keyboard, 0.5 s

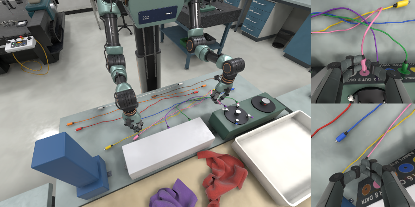R -130 649 379, 0 100 -1, 98 0 -20, 0, tips 0 -2 142, 12 3 144, -12 4 145. L 349 627 549, 0 100 -1, 96 0 28, 6, tips 0 13 145, 12 -10 145, -12 -9 145. Base. Camera 1571, -2 76 65, 100 3 0

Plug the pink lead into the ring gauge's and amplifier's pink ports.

R> a1 r18 s1 q13 thumb 0 3 -1 index 0 -4 -2 middle 0 -4 -2 L> d2 f7 s3 x6
